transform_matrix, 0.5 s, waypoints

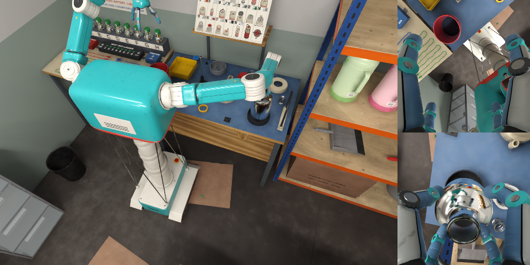R 370 -585 999, -3 14 -99, 81 -57 -11, 66, tips 0 -42 123, 43 0 123, 0 37 122, -37 0 122. L 377 33 1340, -1 0 -100, 0 -100 0, 126, tips 0 73 123, 73 0 123, 0 -73 123, -73 0 123. Base. Camera -633 -616 2019, 52 22 -82, 30 -95 -6
right matrix: 0.583 0.812 -0.032 0.370 0.806 -0.574 0.143 -0.585 0.097 -0.109 -0.989 0.999; gripper: 0.066; thumb: 0.000 -0.042 0.123; index: 0.043 0.000 0.123; middle: 0.000 0.037 0.122; ring: -0.037 0.000 0.122
left matrix: 1.000 -0.003 -0.007 0.377 -0.003 -1.000 -0.003 0.033 -0.007 0.003 -1.000 1.340; gripper: 0.126; thumb: 0.000 0.073 0.123; index: 0.073 0.000 0.123; middle: 0.000 -0.073 0.123; ring: -0.073 0.000 0.123
base: 0.000 0.000 0.000

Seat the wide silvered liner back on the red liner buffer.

right matrix: 0.583 0.812 -0.031 0.371 0.807 -0.574 0.137 -0.585 0.093 -0.105 -0.990 1.001; gripper: 0.059; thumb: 0.000 -0.049 0.123; index: 0.050 0.000 0.123; middle: 0.000 0.031 0.121; ring: -0.032 0.000 0.121
left matrix: 1.000 -0.003 -0.007 0.376 -0.003 -1.000 -0.004 0.033 -0.007 0.004 -1.000 1.340
